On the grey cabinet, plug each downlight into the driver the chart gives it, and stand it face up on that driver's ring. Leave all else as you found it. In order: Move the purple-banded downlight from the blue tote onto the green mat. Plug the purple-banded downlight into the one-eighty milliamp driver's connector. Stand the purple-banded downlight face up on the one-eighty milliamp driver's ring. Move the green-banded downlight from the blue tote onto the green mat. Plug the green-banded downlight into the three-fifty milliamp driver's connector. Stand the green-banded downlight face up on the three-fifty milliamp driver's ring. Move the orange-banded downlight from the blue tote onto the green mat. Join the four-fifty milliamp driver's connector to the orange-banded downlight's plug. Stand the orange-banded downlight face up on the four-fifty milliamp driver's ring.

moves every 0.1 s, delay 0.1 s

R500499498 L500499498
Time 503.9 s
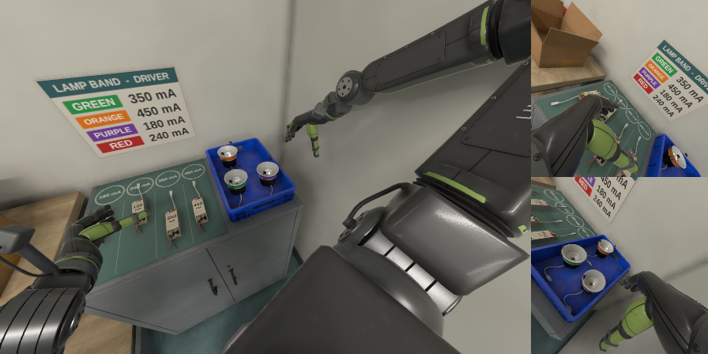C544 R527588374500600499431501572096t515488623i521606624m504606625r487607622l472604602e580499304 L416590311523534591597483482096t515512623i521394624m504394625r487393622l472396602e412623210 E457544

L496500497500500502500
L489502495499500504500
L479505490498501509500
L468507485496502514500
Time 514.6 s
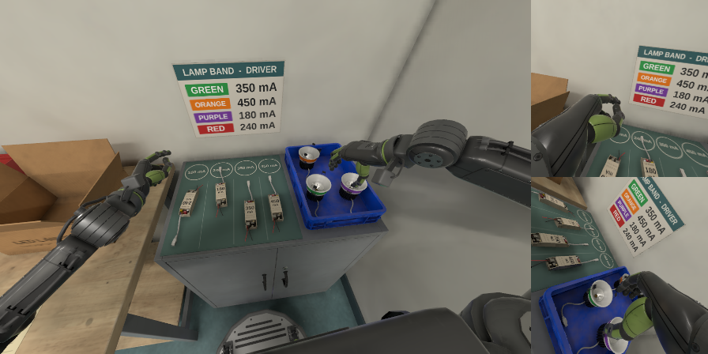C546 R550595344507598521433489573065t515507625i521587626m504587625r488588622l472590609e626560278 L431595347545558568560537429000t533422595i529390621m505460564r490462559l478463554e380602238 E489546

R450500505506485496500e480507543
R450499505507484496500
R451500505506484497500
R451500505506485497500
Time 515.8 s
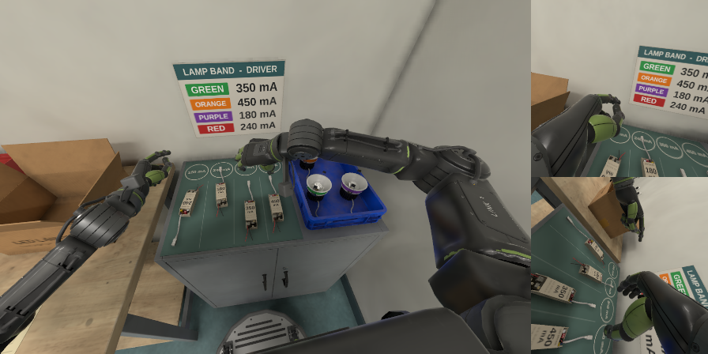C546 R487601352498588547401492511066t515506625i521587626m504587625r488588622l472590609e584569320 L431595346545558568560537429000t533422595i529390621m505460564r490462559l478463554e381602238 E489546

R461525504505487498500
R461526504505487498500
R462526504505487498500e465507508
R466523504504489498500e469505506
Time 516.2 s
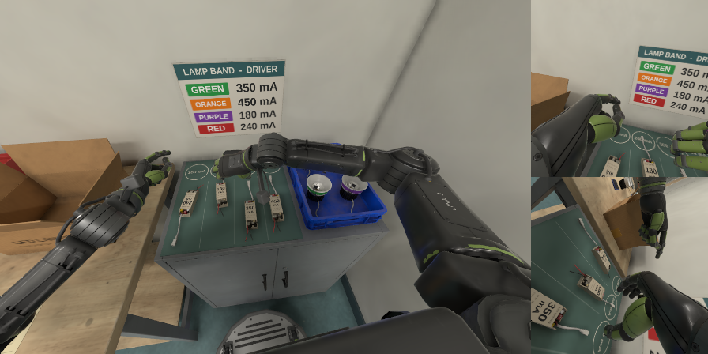C546 R469612354492585553401496490066t515506625i521587626m504587625r488588622l472590609e569573324 L431595346545558568560537429000t533422595i529390621m505460564r490462559l478463554e381602238 E489546

R473518504504491498500
R481513502503493499500
R489507500502495500500
R496503499
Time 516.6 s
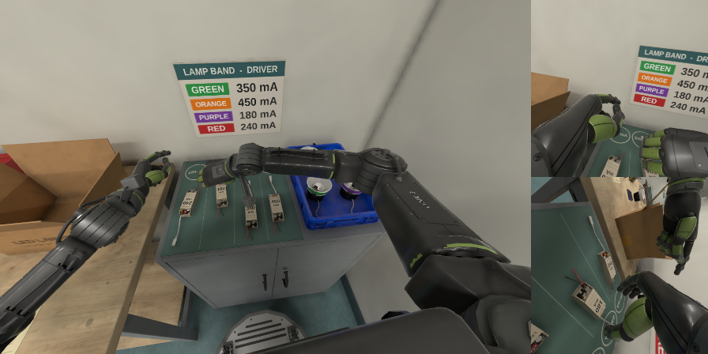C546 R457619356487582556403500478066t515506625i521587626m504587625r488588622l472590609e561575325 L431595346545558568560536429000t533422595i529390621m505460564r490462559l478463554e381602238 E489546

hold
hold
hold
hold
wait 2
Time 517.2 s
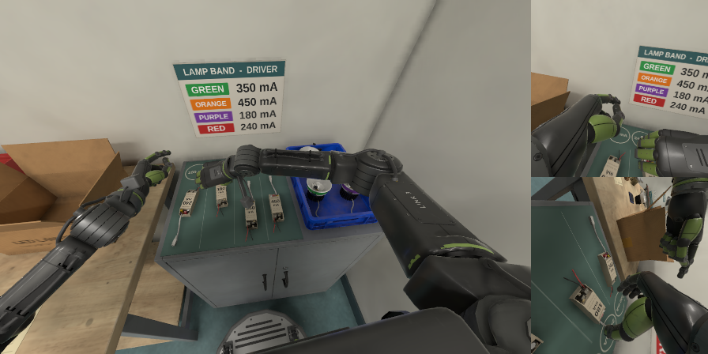C546 R457620356486582556403500477066t515506625i521587626m504587625r488588622l472590609e561575325 L431595346545558568560537429000t533422595i529390621m505460564r490462559l478463554e381602238 E489546

R502499499
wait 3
R502503499
R502508498
R502514499
R502518499500499499500
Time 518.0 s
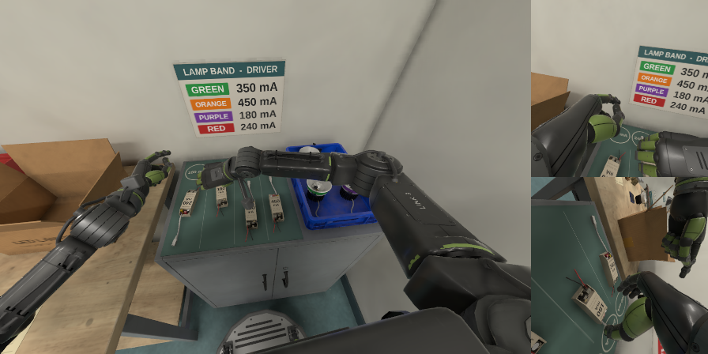C546 R457622355486582556403500477066t515506625i521587626m504587625r488588622l472590609e561577325 L431595346545558568560537429000t533422595i529390621m505460564r490462559l478463554e381602238 E489546

R502519499
R501518499
R501515499
R502513499
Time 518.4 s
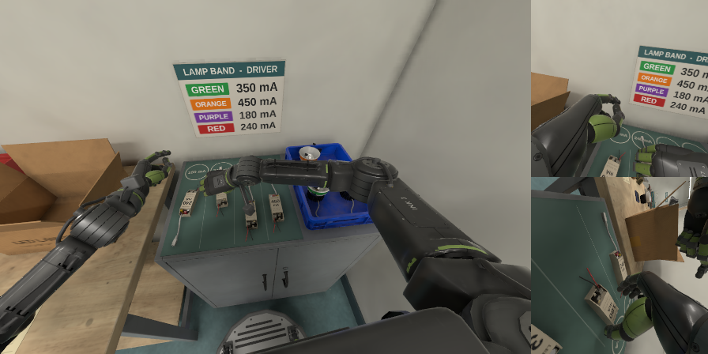C546 R457631355487582555403501476066t515506625i521587626m504587625r488588622l472590609e560581324 L431595346545558568560537429000t533422595i529390621m505460564r490462559l478463554e381602238 E489546

R502509499
R501506499
hold
hold
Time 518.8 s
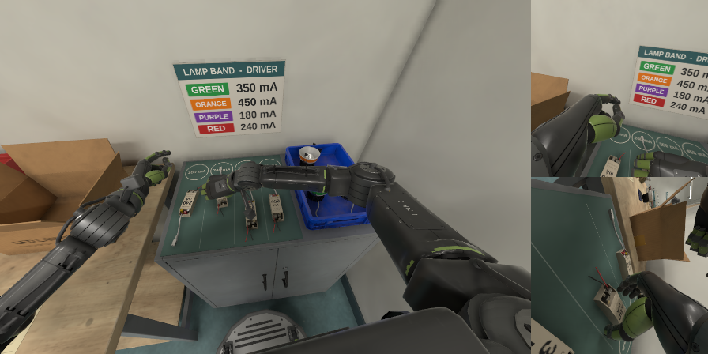C546 R457635355487582555403500476066t515506625i521587626m504587625r488588622l472590609e560583323 L431595346545558568560537429000t533422595i529390621m505460564r490462559l478463554e381602238 E489546

hold
Rt500510500i500489500m500488500r500488500l500489500
hold
Rt500510500i500489500m500488500r500488500l500490499
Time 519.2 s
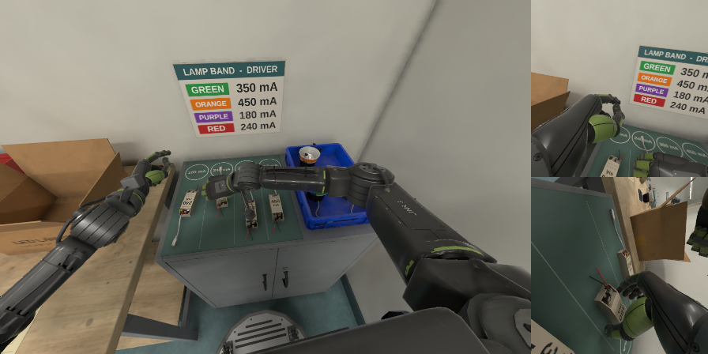C546 R457635355487582555403500476048t515514625i521577626m504577625r488578622l472579609e560583323 L431595346545558568560537429000t533422595i529390621m505460564r490462559l478463554e381602238 E489546

Rt500510500i500487500m500488500r500488500l500490499
Rt500509500i500488500m500489500r500489500l500489500
Rt500510500i500493500m500494500r500494500l500494500
Rt500502499i500498499m500500499r500495500l500494500
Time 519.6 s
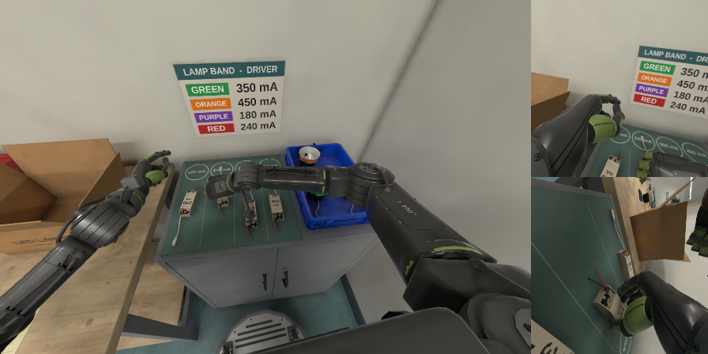C546 R457635355487582555403500476034t515520625i521568626m504569626r488567622l472569609e560583323 L431595346545558568560537429000t533422595i529390621m505460564r490462559l478463554e381602238 E489546

Rt501508498i500496499m500499499
Rt501513496i500493497m500497498
Rt501514497i500492498
Rt501515497i499490498m500494499r500497500l501498500
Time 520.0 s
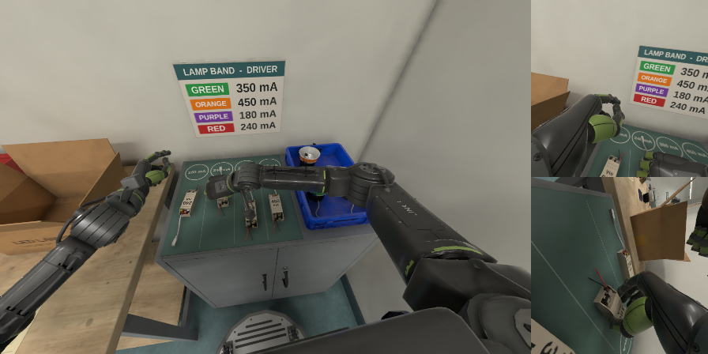C546 R457635355487582555403500476033t516522624i521569625m504569625r488564622l472565609e560583323 L431595346545558568560536429000t533422595i529390621m505460564r490462559l478463554e381602238 E489546

Rm500494499
hold
hold
R501496498501501501500
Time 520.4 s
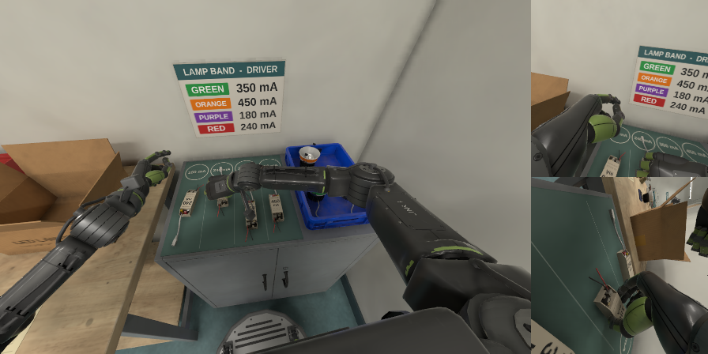C546 R457635355487582555403500476032t516521624i521568626m504569626r488561622l473564609e560583323 L431595346545558568560537429000t533422595i529390621m505460564r490462559l478463554e381602238 E489546

R501493497501502501500
R501491495500504500500
R501491493500507500500
R501494492500508501500
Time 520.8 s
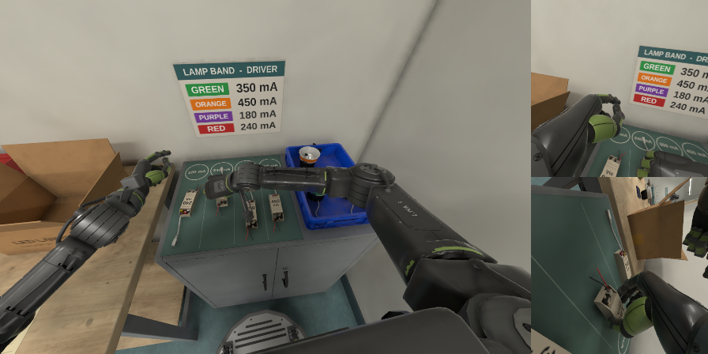C546 R457632354490582557402500482032t516521624i521568626m504569626r488561622l473563609e560584323 L431595346545558568560537429000t533422595i529390621m505460564r490462559l478463554e381602238 E489546

R501497492500508501500
R501501494500506500500
R501504496501504500500
R502506497501503500500
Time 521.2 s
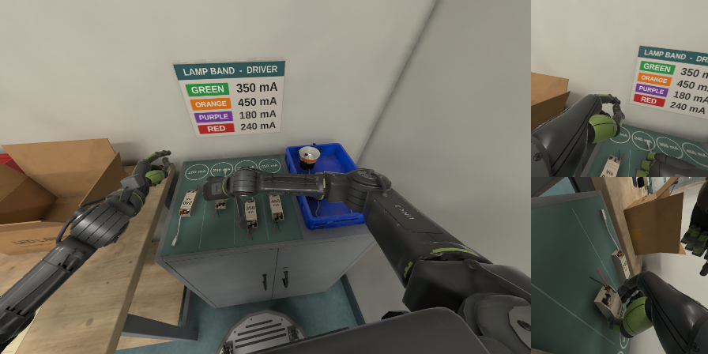C546 R458633352495582558400500491032t516521624i521568626m504569626r488561622l473563609e559588321 L431595346545558568560537429000t533422595i529390621m505460564r490462559l478463554e381602238 E489546

R502506498
R501504499
Rt500515497
R501500498
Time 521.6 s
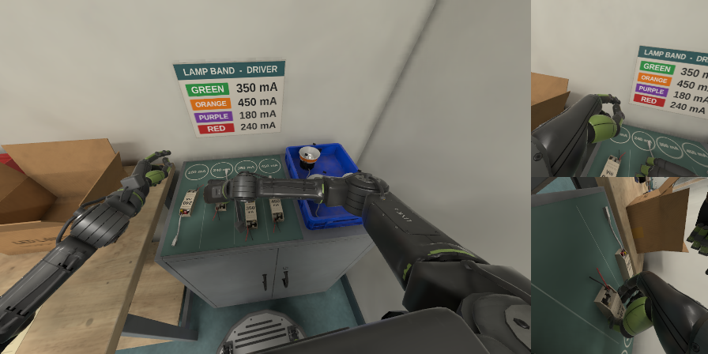C546 R458635351495581558400500493032t515521624i521568626m504569626r488561622l473563609e559589321 L431595346545558568560537429000t533422595i529390621m505460564r490462559l478463554e381602238 E489546

hold
hold
hold
R501499499499501500500t500507499i500495499m500497499
Rt501500500i500499500m500499500
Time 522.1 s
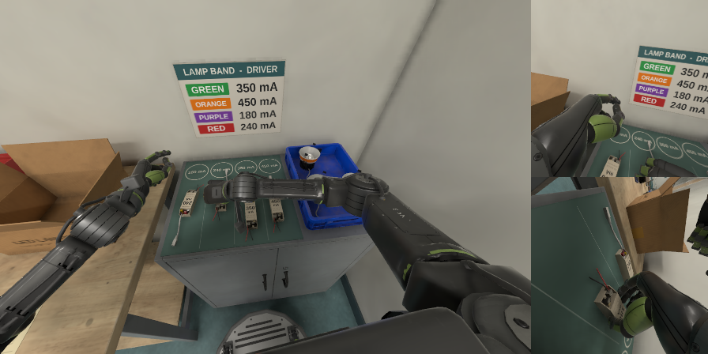C546 R458635351496582557400500493033t515521624i521568626m504569626r488561622l473563609e559590321 L431595346545558568560537429000t533422595i529390621m505460564r490462559l478463554e381602238 E489546

R501497500t500498500i500502500m500502500r500502500l500502500
R501494500t500496500i500504500m500504500r500505500l500505500
R501488499t500491499i500513499m500510499r500513500l500514501
R501482498t500488499i500515499m500514499r500518500l500516501
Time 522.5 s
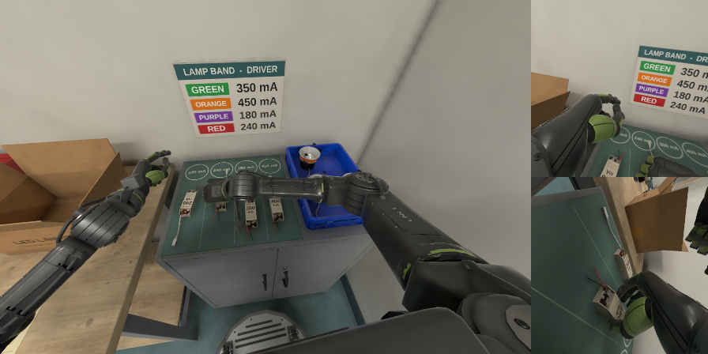C546 R458633351496582557400500493042t515516624i521574626m504573626r488567622l473570609e559588321 L431595346545558568560536429000t533422595i529390621m505460564r490462559l478463554e381602238 E489546

R502474498t500493500i500510500m500510500r500514500l500516500e500482507
R502468496t500499500i500503500m500504500r500510500l500509499e500481507
R502463494t500490501i500511500m500512500r500516500l500514497e500479507
R501461493499500500500t501484501i500519500m500521500r500519500l499518494e499480506
